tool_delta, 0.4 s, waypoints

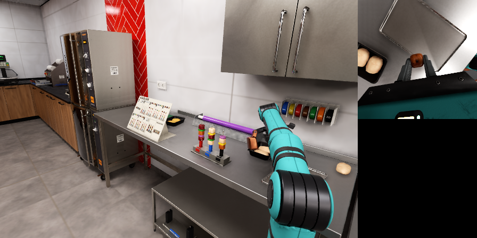R 511 466 906, 35 94 -2, -4 0 -100, 29. Base. Camera 602, 0 31 95, 100 -1 0

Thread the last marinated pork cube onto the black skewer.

R409441397507500480494 B500500500
